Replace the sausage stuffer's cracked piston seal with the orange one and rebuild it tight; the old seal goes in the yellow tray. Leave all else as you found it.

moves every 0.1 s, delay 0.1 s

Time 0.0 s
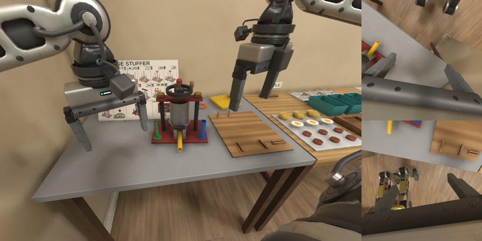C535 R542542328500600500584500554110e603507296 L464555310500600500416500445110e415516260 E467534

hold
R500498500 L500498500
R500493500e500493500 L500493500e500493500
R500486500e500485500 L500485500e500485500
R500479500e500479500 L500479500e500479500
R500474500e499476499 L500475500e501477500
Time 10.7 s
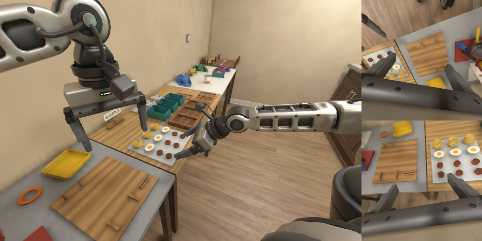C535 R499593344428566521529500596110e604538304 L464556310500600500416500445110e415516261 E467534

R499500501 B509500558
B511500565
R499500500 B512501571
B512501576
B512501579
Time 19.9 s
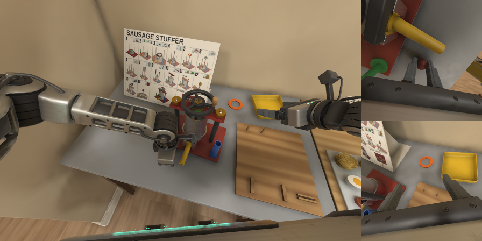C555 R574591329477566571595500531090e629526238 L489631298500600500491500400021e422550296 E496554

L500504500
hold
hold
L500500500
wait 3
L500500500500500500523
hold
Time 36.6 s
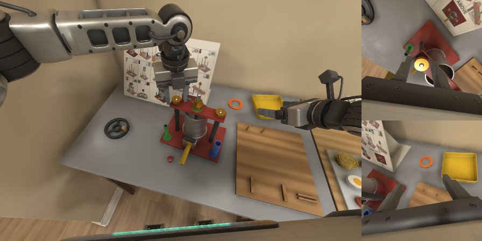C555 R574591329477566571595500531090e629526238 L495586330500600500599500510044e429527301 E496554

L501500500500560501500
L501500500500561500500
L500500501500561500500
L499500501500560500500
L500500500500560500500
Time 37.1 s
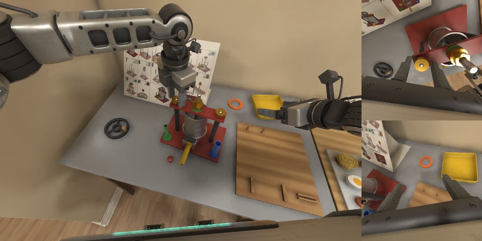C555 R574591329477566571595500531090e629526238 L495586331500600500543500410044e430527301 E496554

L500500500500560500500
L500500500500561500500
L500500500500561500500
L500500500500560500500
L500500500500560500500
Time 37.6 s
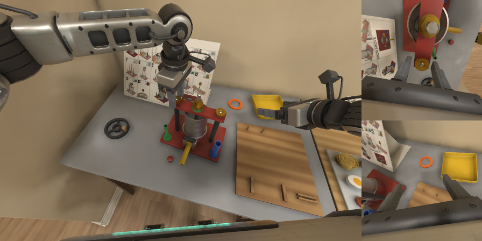C555 R574591329476566571595500531090e629526238 L495586331500600500447500415044e429528301 E496554

L500500499500561501500
L500500499500561501500
L501500500500560500500
L500500501500560500500
L500500500500560501500
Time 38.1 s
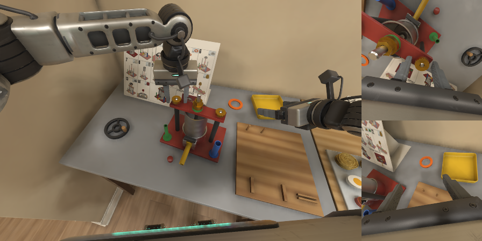C555 R574591329476566571595500531090e629526238 L495586331501600500402500521044e429528301 E496554

L500500500500557501460
L500500500500536500460
L500500500500513500468
L500500500
L500500500499496500500
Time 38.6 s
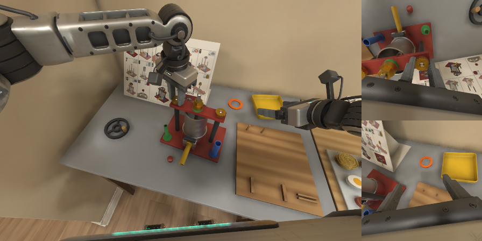C555 R574591329477566571595500531090e629526238 L495586330500600501428500569028e429528301 E496554

L500500500500475500500
L500500500500453500500
L500500500500442500500e499497499
L500500500500440500500
L500500500500439499500
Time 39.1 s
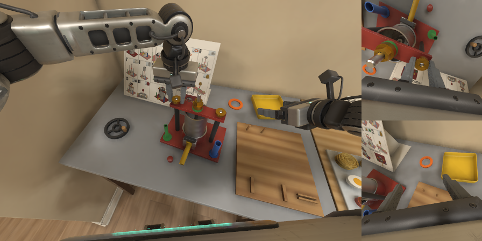C555 R574590329476566571595500531090e629526238 L495586331500600500400500507028e430527301 E496554

L500500500500439499500
L501500500500439500500
L501500500500440500500
L501500500501440499500
L501500500501439499500
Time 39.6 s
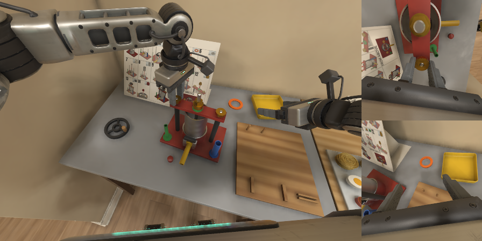C555 R574590329477566571595500531090e629526238 L495586330500600500459500409028e430527301 E496554

L501500500501439499500
L501500500501440500500
L501501500501440500500e501496500
L501501501501439499500
L501501501501439499500
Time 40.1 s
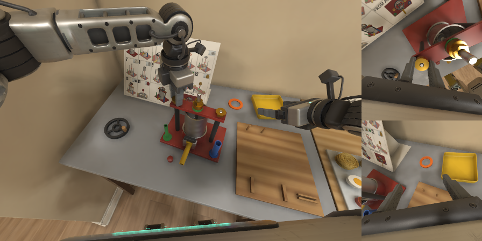C555 R574590329477566571595500531090e629526238 L495586330500600500556500417028e430527301 E496554

L501501501501440500500
L501501501500440500500
L501501501501439500500
L500501501501439500500
L500501501500439500500
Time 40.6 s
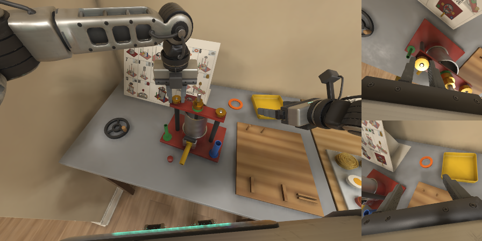C555 R574590329477566571595500531090e629526238 L495585330500600500597500525028e430526301 E496554

L500501501500439499500
L500501501501440499500
L500501501501440500500
L500501501500443500500
L500501501500464500500
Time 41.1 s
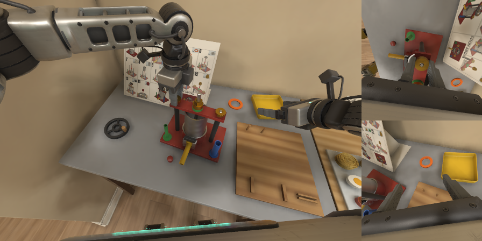C555 R574590329477566571595500531090e629526238 L495585330500600500523500597028e430526301 E496554

L500501501500487500500
hold
hold
L500501500500500500516
hold
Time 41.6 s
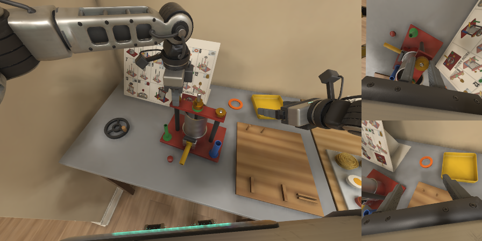C555 R574590329477566571595500531090e629526238 L495585330500600500511500599028e430526301 E496554

hold
hold
L500500500500514500500
L500500500500537500500
L500500500500554500500
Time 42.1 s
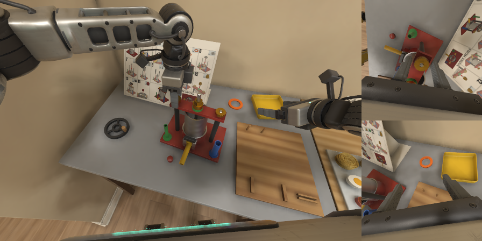C555 R574590329476566571595500531090e629526238 L495586330500600500535500594044e430526301 E496554

L500500500500560500500
L500500500500560500500
L499500500500560500500
L499500500500561500500
L500500500500561500500
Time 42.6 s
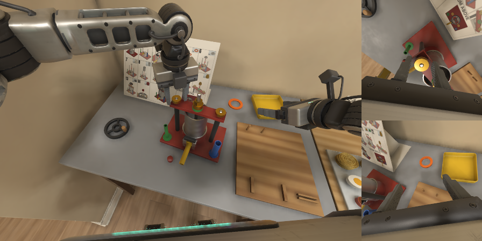C555 R574590329476566571595500531090e629526238 L495586330500600500598500522044e429527301 E496554

L501500500500560500500
L501500500500560500500
L500500500500561500500
L500500501500561500500
L500500501500560500500
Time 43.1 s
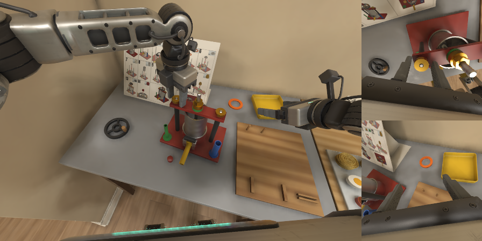C555 R574590329477566571595500531090e629526238 L495586330500600500562500421044e429527301 E496554

L500500500500560500500
L500500499500561500500
L500500500500561500500
L500500500500560500500
L500500500500560501500
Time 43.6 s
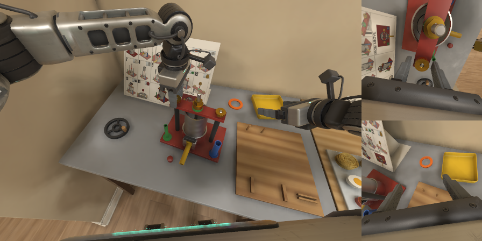C555 R574590329476566571595500531090e629526238 L495586331500600500457500410044e429528301 E496554

L500500500500560501500
L500500500500561500500
L500500500500561500500
L500500500500560500500
L500500500500560500500
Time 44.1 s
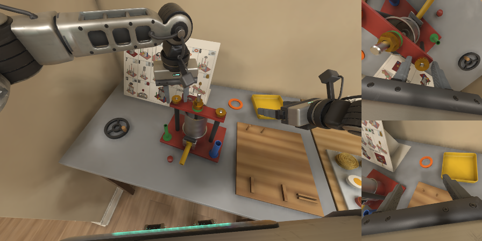C555 R574590329477566571595500531090e629526238 L495586331500600500400500499044e429528301 E496554

L500500500500560501500
L500500500500547501460
L500500500500524500460
L500500500500507500465
hold
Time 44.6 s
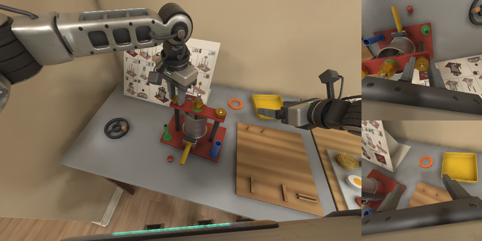C555 R574590329476566571595500531090e629526238 L495586331500600500428500569029e429528301 E496554

L500500500500486500500
L500500500500462500500e501496500
L500500500500446500500
L500500500500441499500
L500500500500440499500
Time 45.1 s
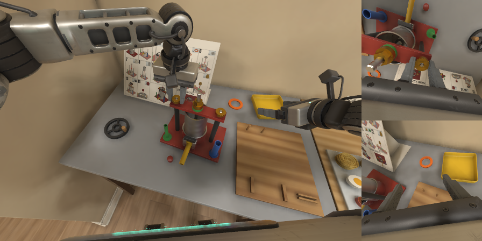C555 R574590329476566571595500531090e629526238 L495586331500600500402500519029e430527301 E496554

L500500500500439499500
L501500500500439499500
L501500500500439499500
L501500500500439499500
L501500500501440499500
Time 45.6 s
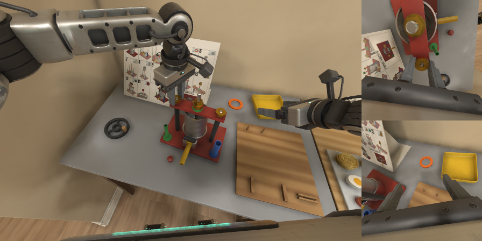C555 R574590329477566571595500531090e629526238 L495585331500600500450499413029e430527301 E496554

L501501500501440499500
L501501500501439499500
L501501500501439499500
L501501501501440500500
L501501501501440500500e501496500
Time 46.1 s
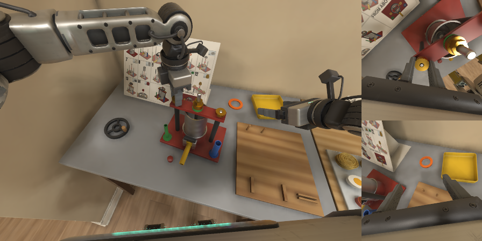C555 R574590329477566571595500531090e629526238 L495585330500600500556500417028e430527301 E496554

L501501501501439500500
L501501501501439500500
L501501501501440500500
L501501501501440500500
L500501501501439500500
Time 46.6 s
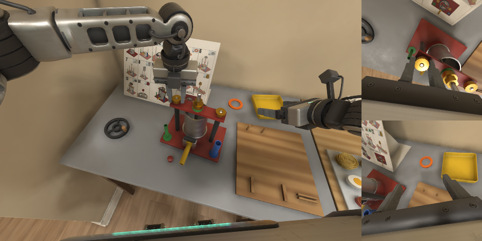C555 R574590329477566571595500531090e629526238 L495585330500600500600500502028e430526301 E496554

L500501501501439500500
L500501501500439500500
L500501501500440500500
L500501501501440500500
L500501501501453500500
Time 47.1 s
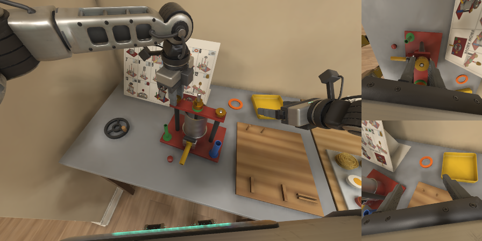C555 R574590329476566571595500531090e629526238 L495585330500600500542500591028e430526301 E496554

L500501501500476499500
hold
hold
L500501501501500500516
hold
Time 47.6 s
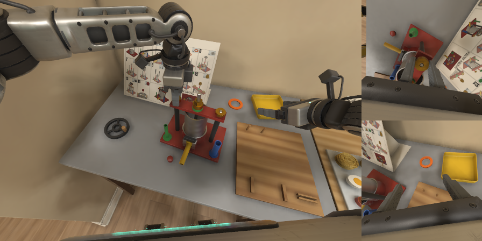C555 R574590329476566571595500531090e629526238 L495585331500600500511500599040e430526301 E496554

hold
hold
L500500499500504500500
L500500499500525500500
L500500500500547501500
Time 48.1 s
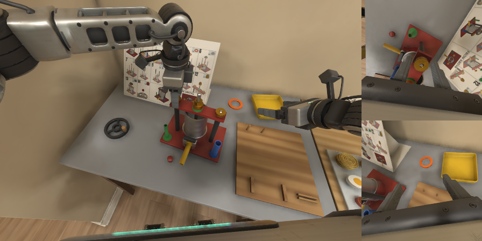C555 R574590329476566571595500531090e629526238 L495586330500600500517500599044e430526301 E496554

L500500500500558501500
L500500500499561500500
L500500500499561500500
L500500500500560500500
L500500500501560500500
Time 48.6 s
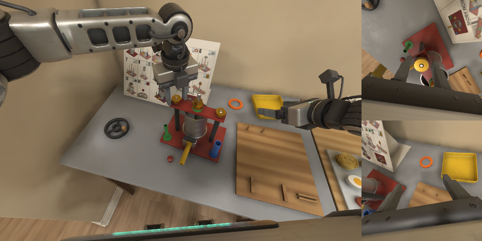C555 R574590329477566571595500531090e629526238 L495586330500600500598500522044e430527301 E496554

L500500500500561500500
L500500500500561500500
L500500500500560500500
L500500500500560500500
L500500500500560500500
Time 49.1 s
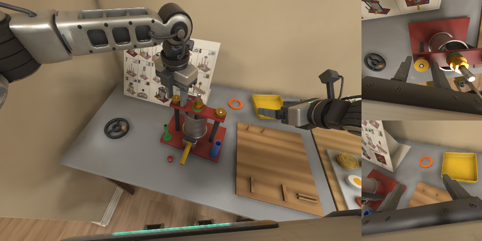C555 R574590329477566571595500531090e629526238 L495586330500600500562500422044e429527301 E496554

L500500500500561500500
L500500500500561500500
L500500500500560500500
L500500500500560501500
L500500500500561501500
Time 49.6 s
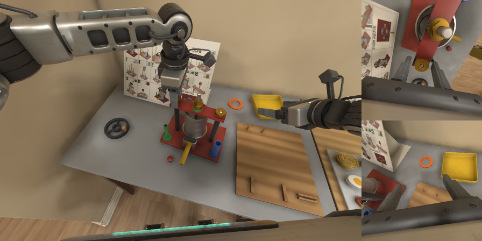C555 R574590329477566571595500531090e629526238 L495586330500600500457500410044e430528301 E496554

L500500500500561500500
L500500500500560500500
L500500500500560500500
L500500500500561500500
L500500500500561500500
